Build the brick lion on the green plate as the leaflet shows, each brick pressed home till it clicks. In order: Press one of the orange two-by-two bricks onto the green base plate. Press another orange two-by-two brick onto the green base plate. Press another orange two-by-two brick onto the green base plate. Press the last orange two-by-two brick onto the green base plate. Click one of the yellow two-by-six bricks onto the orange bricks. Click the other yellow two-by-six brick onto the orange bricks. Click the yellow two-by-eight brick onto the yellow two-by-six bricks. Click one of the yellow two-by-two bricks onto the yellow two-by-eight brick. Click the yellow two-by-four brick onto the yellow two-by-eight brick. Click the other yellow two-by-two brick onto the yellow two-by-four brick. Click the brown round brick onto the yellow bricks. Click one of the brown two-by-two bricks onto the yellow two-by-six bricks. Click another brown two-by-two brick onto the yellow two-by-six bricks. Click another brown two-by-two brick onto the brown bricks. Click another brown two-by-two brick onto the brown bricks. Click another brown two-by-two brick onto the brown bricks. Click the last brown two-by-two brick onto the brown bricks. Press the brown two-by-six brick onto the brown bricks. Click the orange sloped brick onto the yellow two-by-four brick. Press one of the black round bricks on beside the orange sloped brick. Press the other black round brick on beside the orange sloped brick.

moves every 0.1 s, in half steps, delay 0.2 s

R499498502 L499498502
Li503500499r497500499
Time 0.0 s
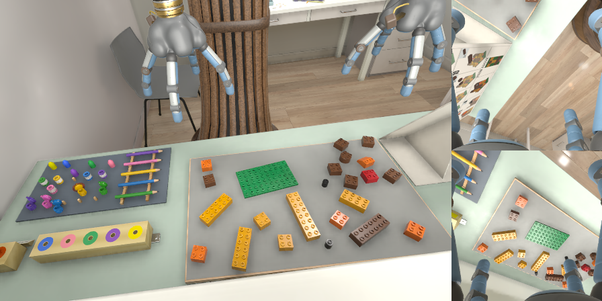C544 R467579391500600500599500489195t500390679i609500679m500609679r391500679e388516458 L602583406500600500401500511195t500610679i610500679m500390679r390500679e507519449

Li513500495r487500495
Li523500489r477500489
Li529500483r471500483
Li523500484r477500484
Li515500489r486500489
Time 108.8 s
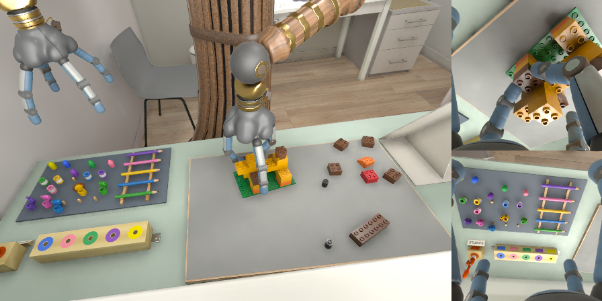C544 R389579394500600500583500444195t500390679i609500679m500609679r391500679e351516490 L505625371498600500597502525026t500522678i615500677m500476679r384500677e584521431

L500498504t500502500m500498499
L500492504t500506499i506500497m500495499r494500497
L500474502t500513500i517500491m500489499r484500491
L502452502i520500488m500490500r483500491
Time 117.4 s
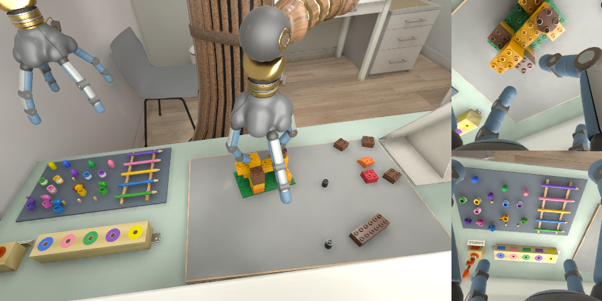C544 R389579394500600500583500444195t500390679i609500679m500609679r391500679e351516491 L513605356500600502596500527053t500536679i643500661m500464679r358500661e577527437

L594524553500486500500e547472568
L592528553500486500500r497500497e543470566
L592530553500484500500r499500499
L590530553500484500500
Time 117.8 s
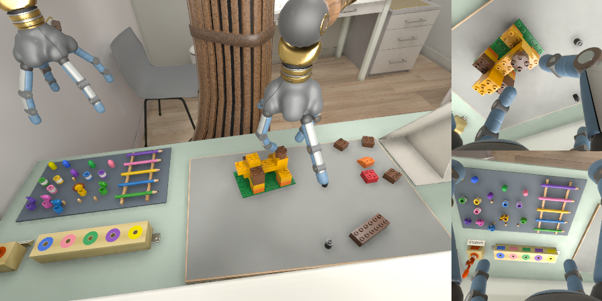C544 R390579394500600500583500444195t500390679i609500679m500609679r391500679e351516491 L531606366500600501593500536053t500536679i645500658m500464679r355500658e588522452

L592528553500486500500
L592528553500486500500
L592530553500486498500
L590530553500484498500
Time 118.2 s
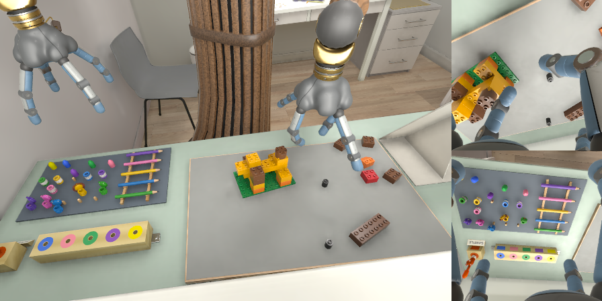C544 R389579394500600500583500444195t500390679i609500679m500609679r391500679e351516491 L551613377499600501589500546053t500536679i645500658m500464679r354500657e594516468

L588534551500486500500
L582540547500490500500
L557542534
L531538521
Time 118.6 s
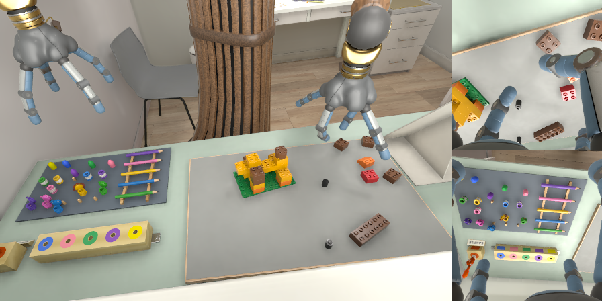C544 R390579394500600500583500444195t500390679i609500679m500609679r391500679e351516490 L571620388499600500583500556053t500536679i645500658m500464679r354500657e597511481

L512522510
L502506504
hold
hold
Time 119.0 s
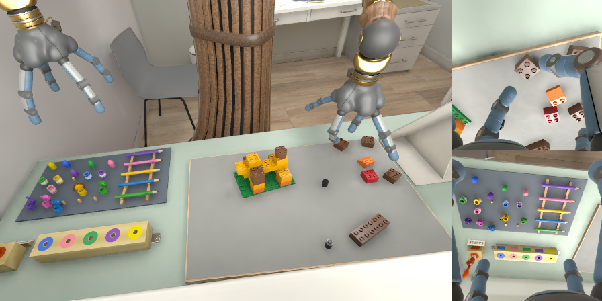C544 R390579394500600500583500444195t500390679i609500679m500609679r391500679e351516490 L580628393499600501582500557053t500536679i645500658m500464679r354500657e596511484

L498516502498496500500t500497500m500503500
L498532502500494500500t500495500m500505500
L498532502t500495500m500505500
L498524502t500495500m500505500
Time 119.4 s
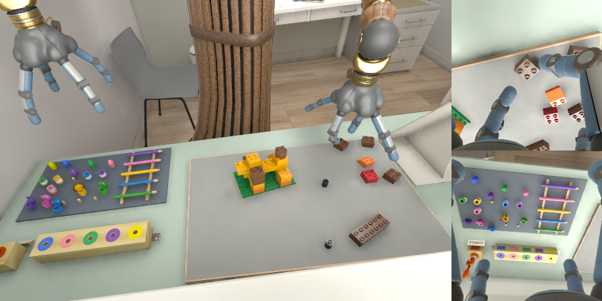C544 R389579394500600500583500444195t500390679i609500679m500609679r391500679e351516490 L579630393499600500581500558052t500536679i645500658m500464679r354500657e596511484

L498514502t500495500m500505500
L500506502t500495500m500505500
Lt500495500m500505500
L500500502t500495500m500506500
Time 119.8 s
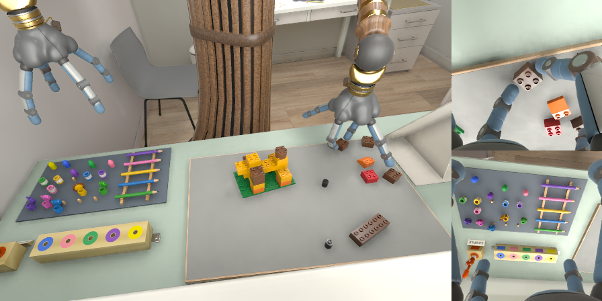C544 R390579393500600500583500444195t500390679i609500679m500609679r391500679e351516490 L579636393499600501580500560040t500529679i645500658m500470679r354500657e594514482

L498498502t500495500m500506500
L498494502t500495500m500506500
L498476502t500495497i499500501m500508495r501500501
L494458500t500485491i494500505m500523486r505500505e516484507
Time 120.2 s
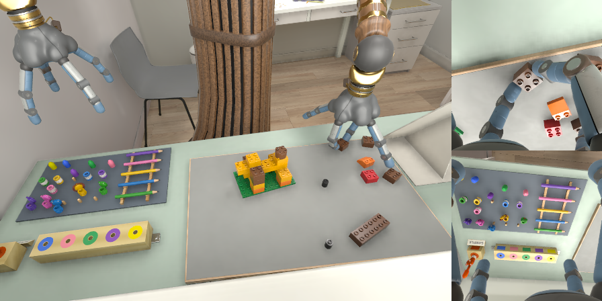C544 R389579394500600500583500444195t500390679i609500679m500609679r391500679e351516490 L579636393500600501580500560029t500524679i645500658m500475680r354500657e593514482

L476440497498502500500t500477484i492500506m500535475r507500506e518482505
L454432490500506500500t500475484i492500506m500536475r508500507e512488500
L431440485500510500500t500475484i492500506m500536475r510500508e503500486
L413454479500514500500i492500505r507500505
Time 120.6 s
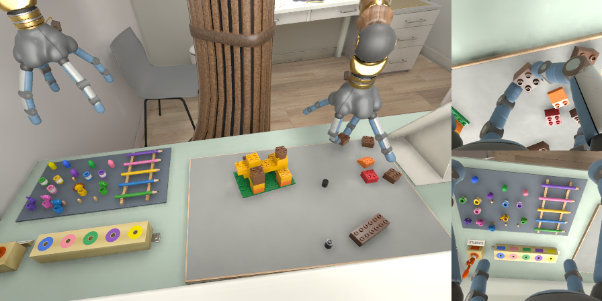C544 R390579394500600500583500444195t500390679i609500679m500609679r391500679e351516490 L577628392500600500581500559025t500522678i641500662m500477678r358500661e596511484

L403466478500516500500i492500505r506500505
L401474476500516500500i492500505r504500503
L401476476500516500500i492500505r503500502
L401476478500516500500i492500504
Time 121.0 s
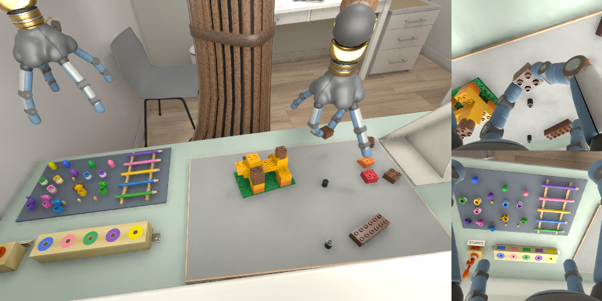C544 R389579394500600500583500444195t500390679i609500679m500609679r391500679e351516490 L557617387500600500587500550025t500522678i630500669m500477678r368500669e595514477

L401476478500516500500i492500504
L401474476500516500500i493500504r501500500
L403474478500516502500
L403478478500514502500i495500503r502500501e462532439
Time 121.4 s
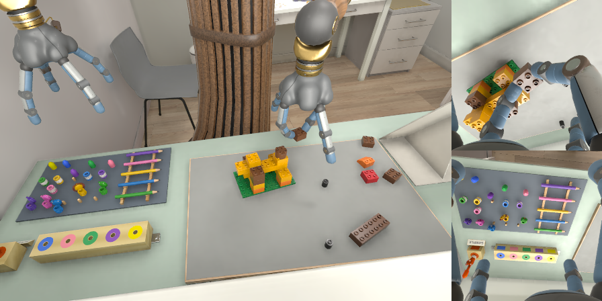C544 R389579394500600500583500444195t500390679i609500679m500609679r391500679e351516490 L535612381500600500592500539025t500522678i621500674m500477678r371500671e589521465

L405484476500514500500r505500503e454532438
L409496477500512500500r506500503e446534444
L427516479500508500500
L447536484498504500500
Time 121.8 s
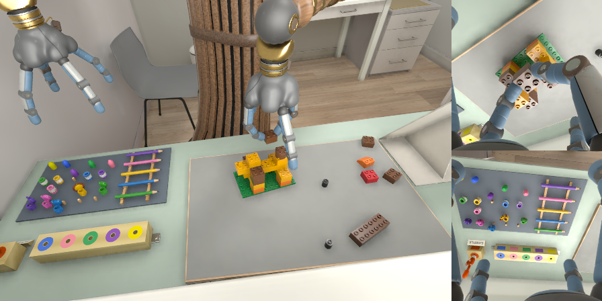C544 R389579394500600500583500444195t500390679i609500679m500609679r391500679e351516490 L514608375500600501596500528025t500522678i616500677m500477678r375500673e580528453

L472544489r504500502
L492540496
L500524500
Lr503500501
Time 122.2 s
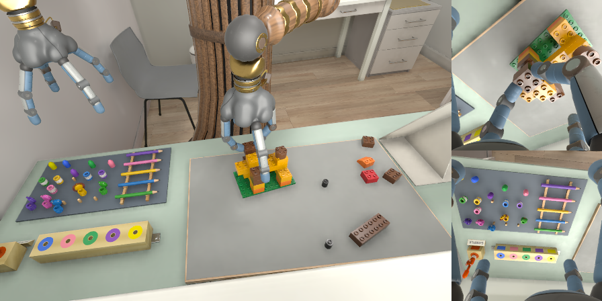C544 R389579393500600500583500444195t500390679i609500679m500609679r391500679e351516490 L504615372500600501597500526025t500522678i615500677m500477678r379500675e573532449

hold
hold
L498502498502502500500
L498504496
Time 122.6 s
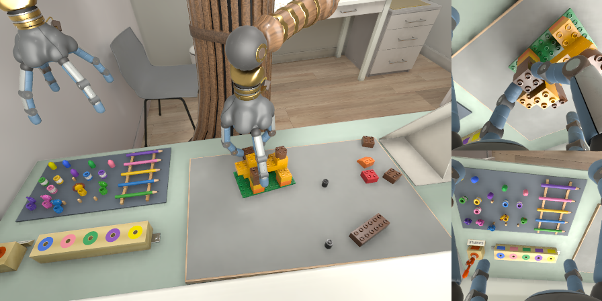C544 R390579394500600500583500444195t500390679i609500679m500609679r391500679e351516491 L504618371500600500597500526025t500522678i615500677m500477678r384500677e572532449

L498506498
L500504502
L504502502
L506500502
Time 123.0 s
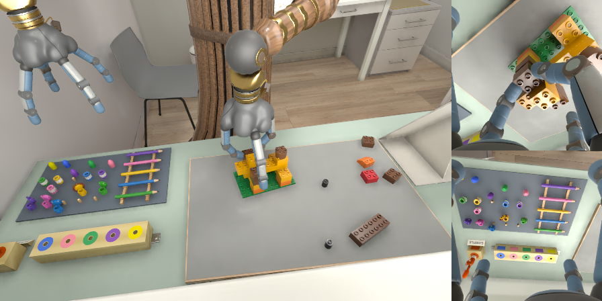C544 R389579394500600500583500444195t500390679i609500679m500609679r391500679e351516490 L504620370500600501597500525025t500522678i615500677m500477678r384500677e571533448

hold
L498498500
L496500502
L498504504
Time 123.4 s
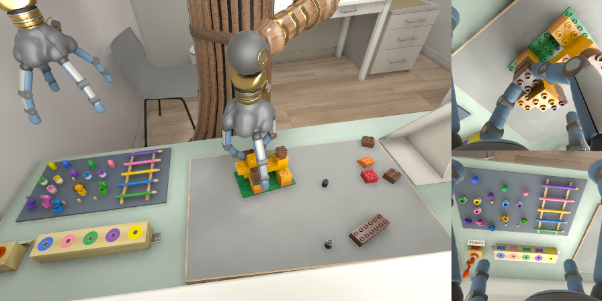C544 R389579394500600500583500444195t500390679i609500679m500609679r391500679e351516491 L505620370500600501597500525025t500522678i615500677m500477678r384500677e571533449

L500510504
L500516504
L500514502
hold
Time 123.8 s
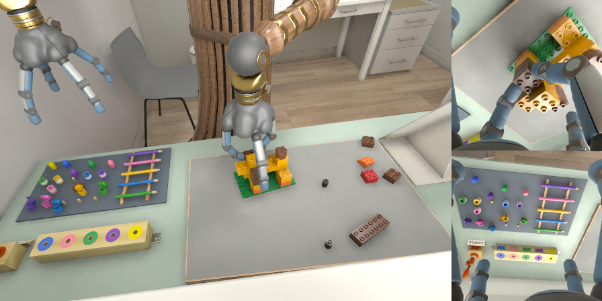C544 R389579394500600500583500444195t500390679i609500679m500609679r391500679e351516490 L505621370500600501597500525024t500522678i615500677m500477678r384500677e571533449

L500510504
hold
Lt500481489m500528483r501500500
L500506504t500494497m500510495r501500500
L500502504t500501500m500500501r499500500
L500500504t500501500m500499500r499500500
Lt500501500m500499500
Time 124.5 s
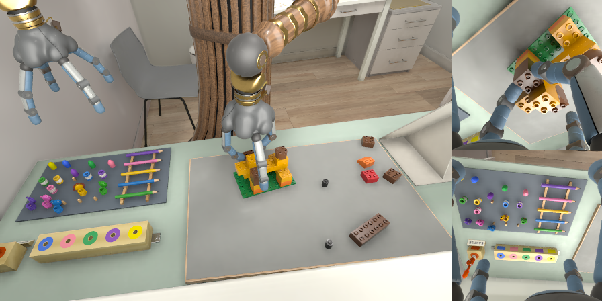C544 R389579394500600500583500444195t500390679i609500679m500609679r391500679e351516490 L505621370500600501597500525026t500522678i615500677m500477678r385500677e571533449

Lt500502499m500498499
L500494502t500506500i506500497m500494500r495500497
L500476502t500513500i517500491m500487500r483500491
L500456502t500511501i517500491m500489500r481500489
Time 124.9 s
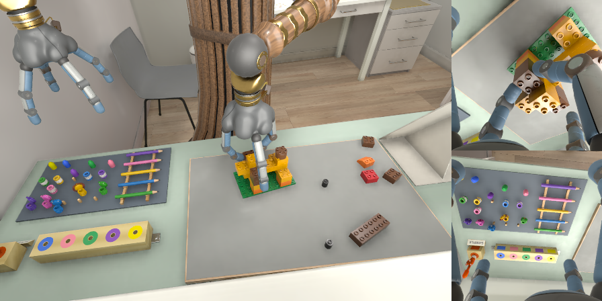C544 R389579394500600500583500444195t500390679i609500679m500609679r391500679e351516490 L505621370500600501597500525033t500526678i616500677m500474678r383500676e571533449

L504434502i516500490r482500488e514492495
L512424502500498500500i515500489r488500491e518490495
L532438499500494500500i513500490m500500501r490500492
L554460494500490500500r493500494
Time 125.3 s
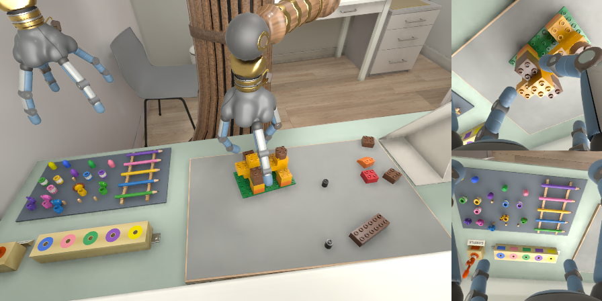C544 R389579394500600500583500444195t500390679i609500679m500609679r391500679e351516490 L506608370500600501597500526054t500537678i636500666m500463678r362500664e574531449

L578486491502486498500i504500496
L594508490502480498500r497500498
L598520490500476498500i501500499
L600526490500476498500
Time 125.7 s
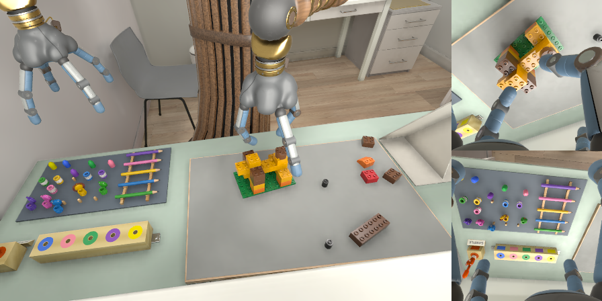C544 R389579394500600500583500444195t500390679i609500679m500609679r391500679e351516491 L521604368500600501593499536054t500537679i644500659m500463679r355500658e580528454

L600526488500478498500
L598526490500478498500e515490515
L598526490500476498500e512490512
L600528490500476498500
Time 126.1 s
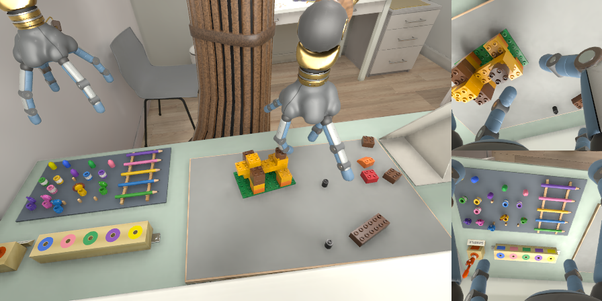C544 R390579394500600500583500444195t500390679i609500679m500609679r391500679e351516491 L541609366501600502587498550054t500537679i646500658m500464679r354500657e582526458

L598526490500476498500
L598526488500476498500
L598526488500478496500
L598526490498478496500
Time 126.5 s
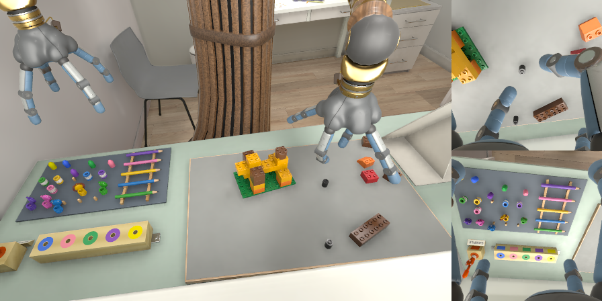C544 R390579394500600500583500444195t500390679i609500679m500609679r391500679e351516491 L562616363501600503576497565054t500537679i646500658m500464679r354500657e584525461

L598526490498476496500
L598526490500476498500
L596526490500480498500
L592526489500486498500
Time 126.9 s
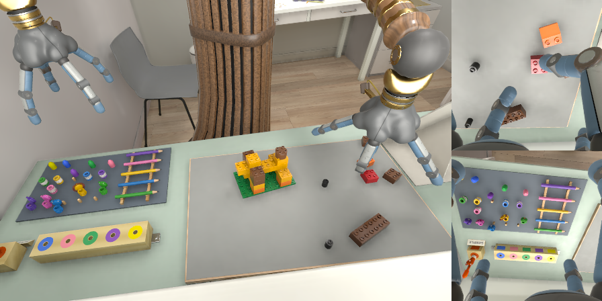C544 R390579394500600500583500444195t500390679i609500679m500609679r391500679e351516491 L584622360502600504563496577054t500537679i646500658m500464679r354500657e585524459

L572522491500492496500
L548516496
L522508499498500498500
L506500502
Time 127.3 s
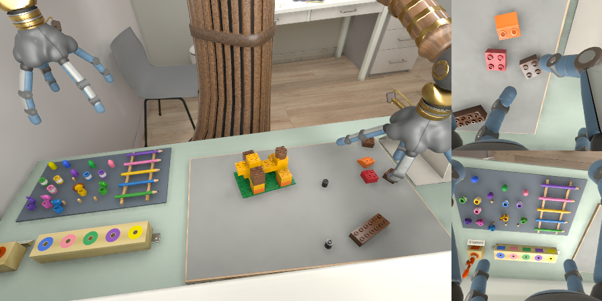C544 R390579393500600500583500444195t500390679i609500679m500609679r391500679e351516491 L602628358502600505555494583054t500537679i646500658m500464679r354500657e588522452

hold
hold
L496514506t500498501m500504500
L494530508t500496501m500506500
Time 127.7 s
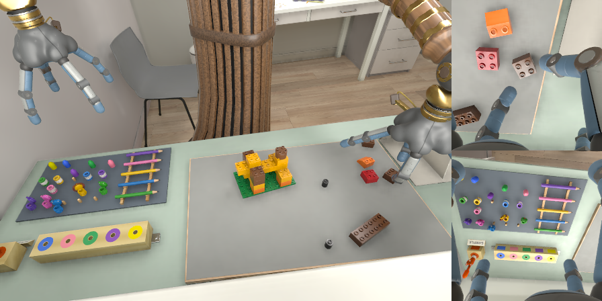C544 R389579394500600500583500444195t500390679i609500679m500609679r391500679e351516491 L604629358503600505556495583054t500537679i646500658m500464679r354500657e588522451

L494534506t500495500
L496526504t500494500m500506500
L498514502t500494500m500506500
Lt500495500m500506500
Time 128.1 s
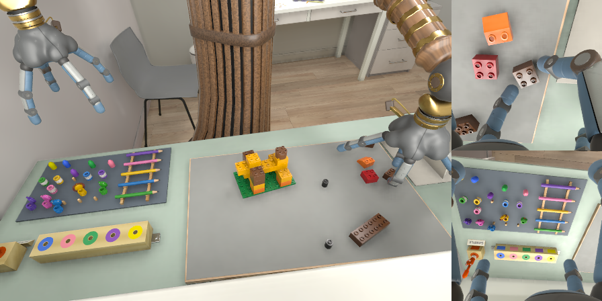C544 R390579394500600500583500444195t500390679i609500679m500609679r391500679e351516491 L603635358503600505556495583044t500533679i646500658m500469679r354500657e587523450

L500500504t500494500m500506500
Lt500494499m500506499
L500498502t500499499m500502499
L500494502t500490495i497500503m500516492r503500502
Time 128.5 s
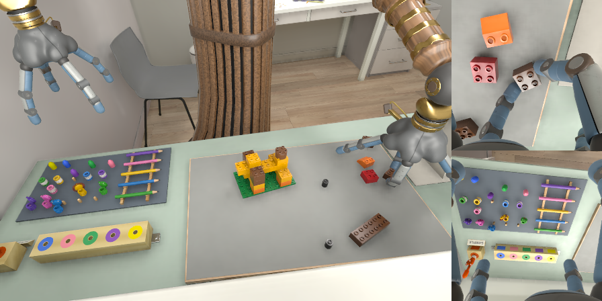C544 R389579394500600500583500444195t500390679i609500679m500609679r391500679e351516491 L603637359503600505556495583032t500526679i646500658m500475680r354500657e586523450

L494478502t500481489i493500506m500529482r506500505
L484460501t500474484i493500506m501537474r508500506
L456450500500506500500i492500506m501535476r508500506
L428450499500512500500i492500506r508500506
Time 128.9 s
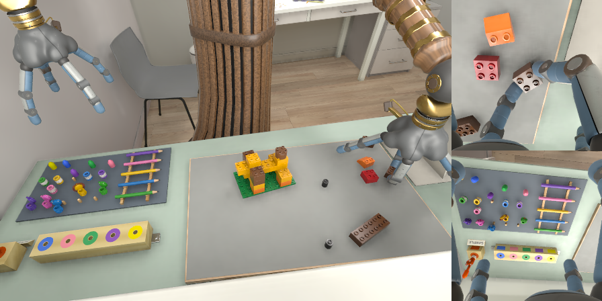C544 R390579393500600500583500444195t500390679i609500679m500609679r391500679e351516491 L602632358503600504556495583026t500524678i641500662m499478678r359500662e587523452

L406460496500516500500i492500506r508500506
L398472496500518502500i492500505m502535476r508500505
L394478494500520502500i492500505r508500505
L396478494500520500500i493500504r508500505
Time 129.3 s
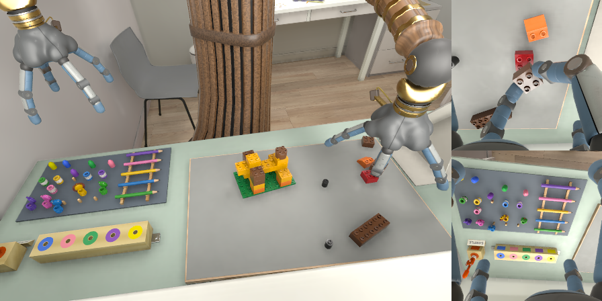C544 R389579394500600500583500444195t500390679i609500679m500609679r391500679e351516491 L583624357503600503564495576025t500523678i632500669m498478678r369500669e585524455

L394478496502520500500i492500505r508500505
L394480496502518502500i493500504r509500505
L394480496500518502500
L396478496500520500500
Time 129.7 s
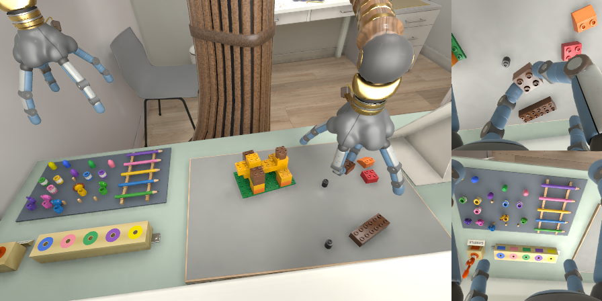C544 R390579394500600500583500444195t500390679i609500679m500609679r391500679e351516491 L560619356504600504575495566025t500523678i622500674m498478678r378500674e582526452

L396478496500520500500i498500501m503535476r504500502
L394480494500520502500
L394480496500520502500
L396480496500518500500
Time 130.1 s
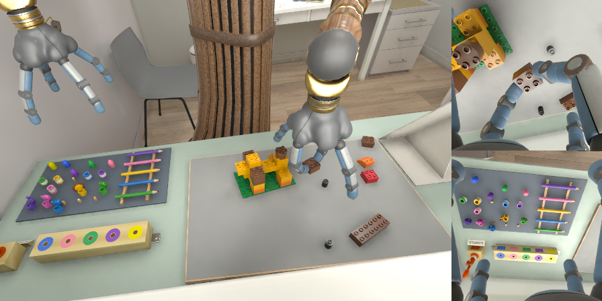C544 R389579394500600500583500444195t500390679i609500679m500609679r391500679e351516491 L540616354504600503583495556025t500523678i620500676m499478678r383500677e578528448

L398482498500516500500
L404488500500512500500
L428502505
L458512508500502502500
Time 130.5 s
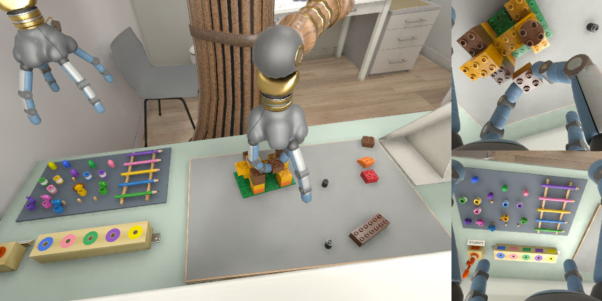C544 R389579394500600500583500444195t500390679i609500679m500609679r391500679e351516491 L515612353505600503590495543025t500523678i619500676m499478678r384500677e568532438

L484508507498502502500
hold
hold
hold
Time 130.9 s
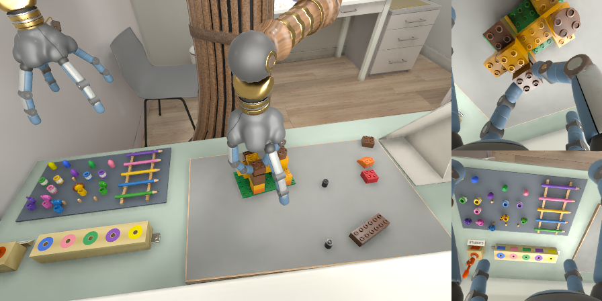C544 R389579394500600500583500444195t500390679i609500679m500609679r391500679e351516491 L509614354504600502591495542025t500523678i619500676m499478678r384500677e565534437

L500502506500502502500
L500506508500506504500
L500506506
L500504502500502500500
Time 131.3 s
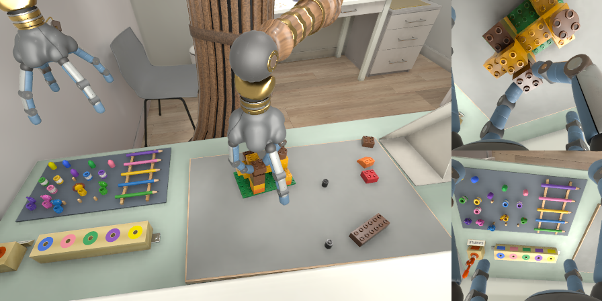C544 R389579394500600500583500444195t500390679i609500679m500609679r391500679e351516491 L509614354503600502592497540025t500523678i619500676m499478678r384500677e567533438

L494502502
L492500504
hold
L502498504
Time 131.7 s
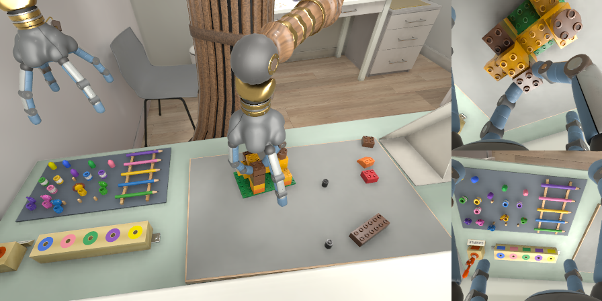C544 R390579394500600500583500444195t500390679i609500679m500609679r391500679e351516491 L509615354503600502592497539025t500523678i619500676m499478678r384500677e566533438

L502500504
L502504502
L500510502
L500516502
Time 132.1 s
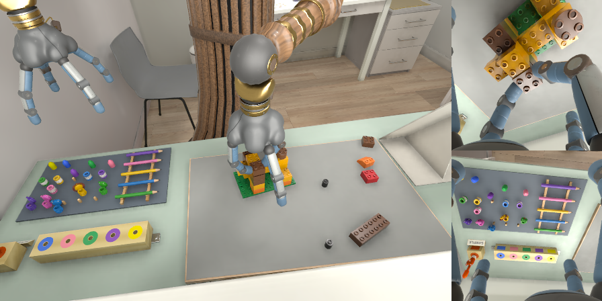C544 R389579394500600500583500444195t500390679i609500679m500609679r391500679e351516491 L509616354503600502592497539025t500523677i619500676m499478678r384500677e566533438

hold
L500510502
hold
hold
L500506502t500488493m502519490
